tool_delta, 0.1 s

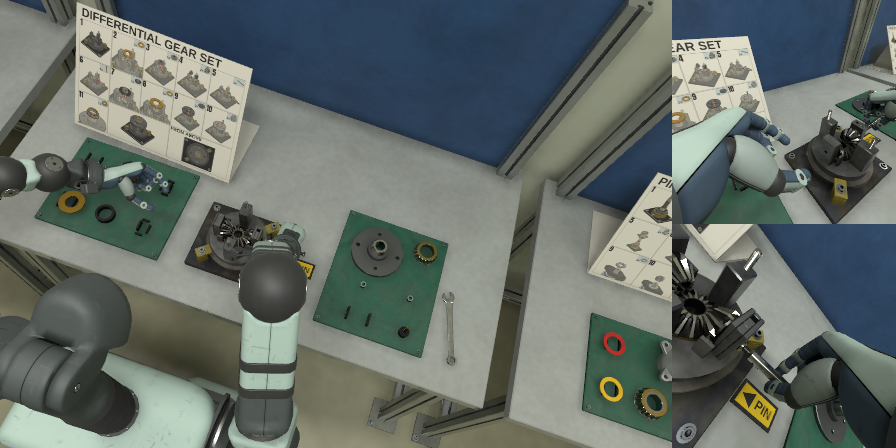R 29 1092 464, -2 100 1, 32 0 95, 0, tips 13 30 104, 14 47 105, 6 38 53, -8 36 47. L -237 995 521, 66 67 -35, -47 0 -88, 22, tips 12 -15 104, 13 -63 105, 5 -37 62, -8 -34 56. Base. Camera 2039, 12 89 43, 99 -13 0

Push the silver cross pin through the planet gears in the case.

R503500499500500500499t501512496i502488495m500500500r500500500 L500500500t500500500i500499500m500500500r500500501 B500500500
